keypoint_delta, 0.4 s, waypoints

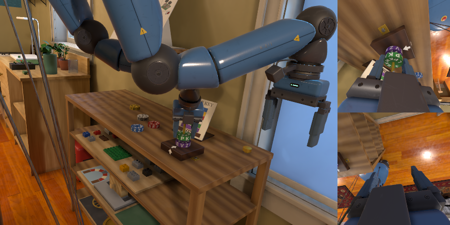R 284 193 523, 0 100 0, 63 0 -78, 94. L 78 329 802, -1 94 34, -100 0 -3, 50. Base. Camera 399, 2 31 95, 100 -8 0

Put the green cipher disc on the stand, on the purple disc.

R500500500 L500510500479501499523501501 B500500500
